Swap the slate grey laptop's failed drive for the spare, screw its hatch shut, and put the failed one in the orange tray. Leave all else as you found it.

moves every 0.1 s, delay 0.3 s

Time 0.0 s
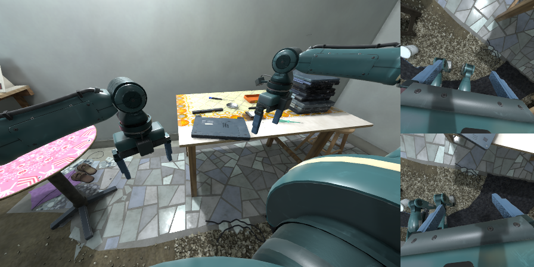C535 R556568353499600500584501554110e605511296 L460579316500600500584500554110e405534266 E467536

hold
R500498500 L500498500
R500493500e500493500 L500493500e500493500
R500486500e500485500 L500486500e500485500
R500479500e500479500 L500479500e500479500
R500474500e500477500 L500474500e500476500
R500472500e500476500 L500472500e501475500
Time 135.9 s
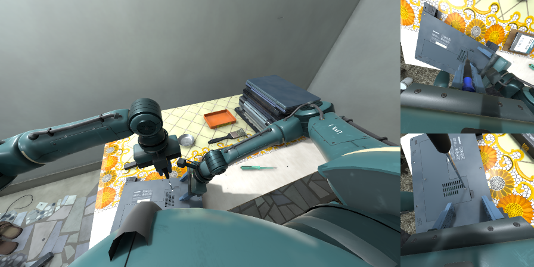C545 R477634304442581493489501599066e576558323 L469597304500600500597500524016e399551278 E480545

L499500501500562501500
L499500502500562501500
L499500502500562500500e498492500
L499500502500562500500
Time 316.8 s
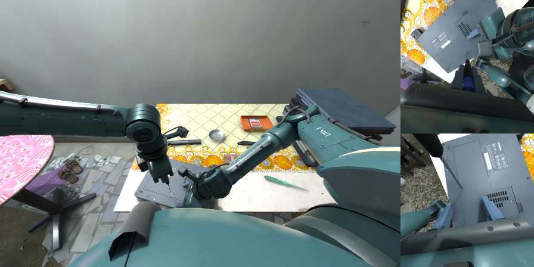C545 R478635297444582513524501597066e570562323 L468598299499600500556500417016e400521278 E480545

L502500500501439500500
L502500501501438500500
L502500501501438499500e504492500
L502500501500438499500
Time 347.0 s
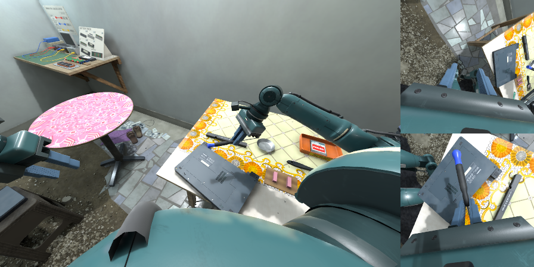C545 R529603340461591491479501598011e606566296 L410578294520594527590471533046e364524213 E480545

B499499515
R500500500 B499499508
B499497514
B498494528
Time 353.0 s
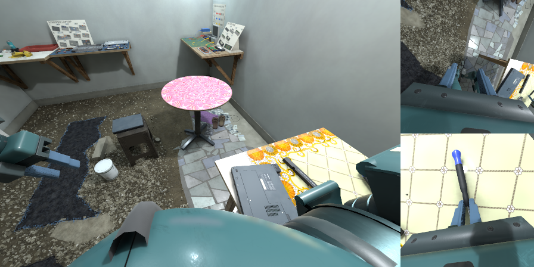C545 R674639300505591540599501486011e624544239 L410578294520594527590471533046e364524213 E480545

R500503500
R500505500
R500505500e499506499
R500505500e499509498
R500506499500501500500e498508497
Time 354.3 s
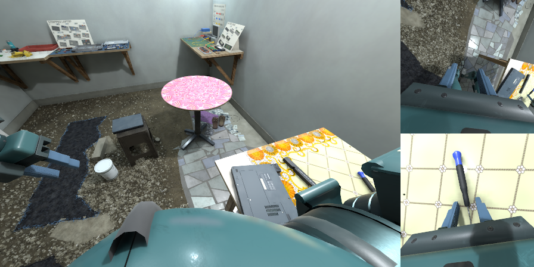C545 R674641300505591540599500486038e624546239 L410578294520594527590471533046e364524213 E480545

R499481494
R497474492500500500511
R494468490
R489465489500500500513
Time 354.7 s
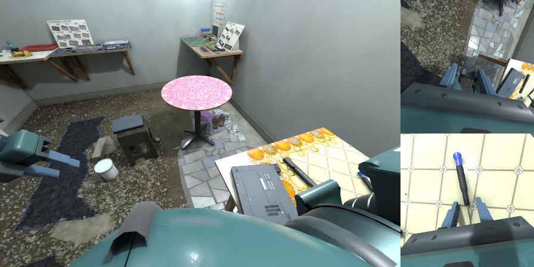C545 R674639299505591540599500486041e624545238 L410578294520594527590471533046e364524213 E480545

R483462489
R478461489500500500505e489460480
R477463490
R478467491
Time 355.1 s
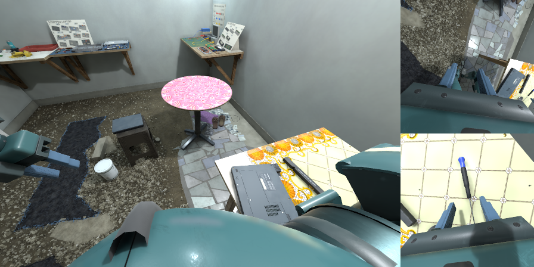C545 R671627295505591540599500486061e623534231 L410578294520594527590471533046e364524213 E480545

R483476493
R489484495
R494493498
R498498500
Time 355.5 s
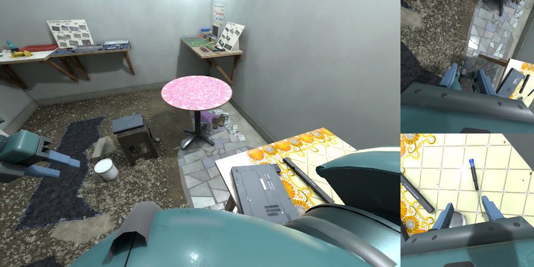C545 R662611291506591540599500486066e617518223 L410578294520594527590471533046e364524213 E480545

hold
hold
hold
hold
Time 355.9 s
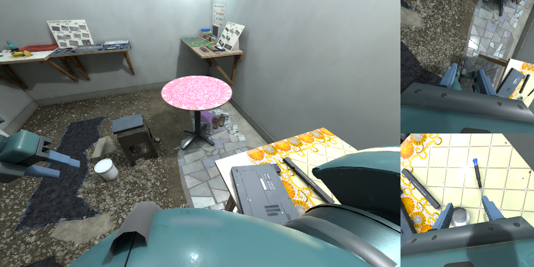C545 R659607290505591540599500486066e615515220 L410578294520594527590471533046e364524213 E480545

hold
hold
hold
hold
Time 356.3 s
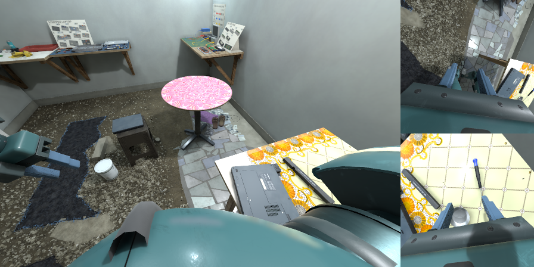C545 R659607290505591540599501486066e615515221 L410578294520594527590471533046e364524213 E480545

hold
hold
hold
hold
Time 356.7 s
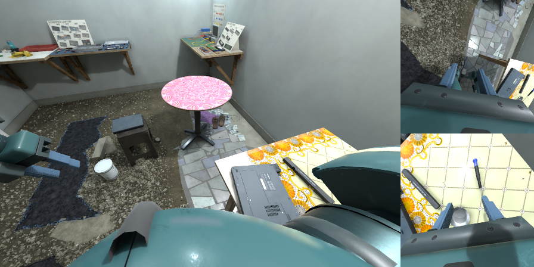C545 R659607290505591540599501486066e615515221 L410578294520594527590471533046e364524213 E480545

done
